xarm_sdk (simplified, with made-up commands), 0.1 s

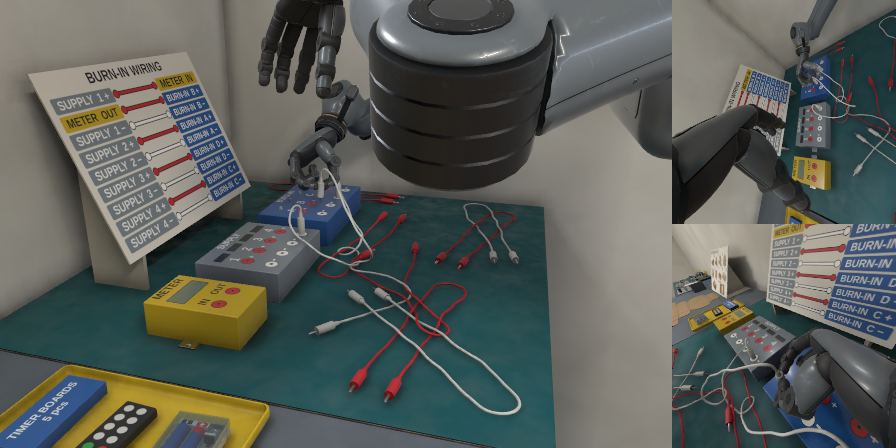R 582 -252 94, -44 55 -71, 85 51 -12, 0, tips 17 33 109, 25 55 109, 6 45 63, -14 43 57. L 490 76 332, 12 18 -98, -62 78 7, 96, tips 17 13 122, 29 -106 123, 6 -107 125, -18 -107 121. Base. Camera 252 762 424, 26 -90 -35, -96 -28 0
right.set_servo_cartesian([581.9, -252.3, 94.4, -170.1, -43.9, 114.1])
right.set_gripper_position(3)
right.move_thumb(17.5, 33.0, 108.6)
right.move_index(24.6, 54.5, 109.2)
right.move_middle(5.6, 45.2, 63.3)
right.move_ring(-13.6, 43.0, 56.8)
left.set_servo_cartesian([490.0, 75.5, 332.3, 176.0, 11.5, -142.3])
left.set_gripper_position(850)
left.move_thumb(16.9, 12.6, 122.0)
left.move_index(29.1, -106.0, 123.5)
left.move_middle(5.6, -106.9, 124.6)
left.move_ring(-18.0, -107.0, 121.0)
base.move(0.0, 0.0, 0.0)

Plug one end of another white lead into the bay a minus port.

right.set_servo_cartesian([579.6, -250.3, 86.4, -170.0, -44.4, 114.1])
right.move_thumb(19.6, 42.8, 104.4)
right.move_index(23.6, 46.1, 103.9)
right.move_middle(5.6, 45.0, 63.7)
right.move_ring(-13.4, 42.5, 56.0)
left.set_servo_cartesian([490.0, 75.6, 332.3, 176.1, 11.5, -142.3])
